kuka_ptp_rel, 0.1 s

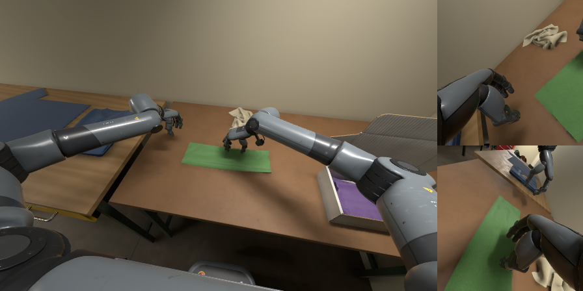R joints 60 36 -66 83 87 -52 -30, 602 7 63, 0 -2 -100, 18 98 -2, 46, tips 17 15 123, 26 78 125, 6 78 125, -15 78 121. L joints 43 73 -58 103 54 -44 40, 637 295 114, 1 0 -100, -98 19 -1, 40, tips 17 -19 123, 26 -75 125, 6 -75 125, -15 -75 121. Torso joints 713. Base. Head 9 49. Camera 128 12 625, 65 10 -75, 15 -99 0

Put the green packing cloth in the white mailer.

R: PTP_REL {A1 0.50, A2 -2.23, A3 -0.11, A4 -2.44, A5 1.18, A6 -0.94, A7 -3.59}
R: GRIP(45.7)
L: PTP_REL {A1 -0.20, A2 0.98, A3 -0.05, A4 0.75, A5 0.25, A6 0.68, A7 0.02}
L: GRIP(40.1)
SET_torso({t1 -0.8})
